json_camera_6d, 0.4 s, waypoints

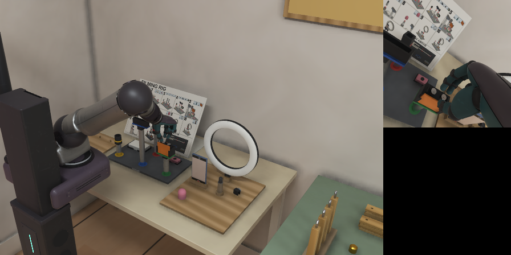R -116 41 1681, 2 84 54, 59 -45 68, 17, tips 16 31 124, 23 62 125, 6 63 125, -10 40 66, -21 39 59. Base. Camera 1781, 2 -88 -47
{"arm": {"position": [-0.116, 0.041, 1.681], "rotation": [-0.811, -0.303, 0.501, 0.585, -0.448, 0.676], "gripper": 0.017, "thumb": [0.016, 0.031, 0.124], "index": [0.023, 0.062, 0.125], "middle": [0.006, 0.063, 0.125], "ring": [-0.010, 0.040, 0.066], "little": [-0.021, 0.039, 0.059]}, "base": [0.000, 0.000, 0.000]}

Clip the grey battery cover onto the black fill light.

{"arm": {"position": [-0.125, 0.011, 1.671], "rotation": [-0.811, -0.303, 0.501, 0.585, -0.448, 0.676], "gripper": 0.069, "thumb": [0.015, 0.000, 0.124], "index": [0.023, 0.093, 0.125], "middle": [0.006, 0.093, 0.125], "ring": [-0.010, 0.040, 0.065], "little": [-0.021, 0.039, 0.059]}, "base": [0.000, 0.000, 0.000]}
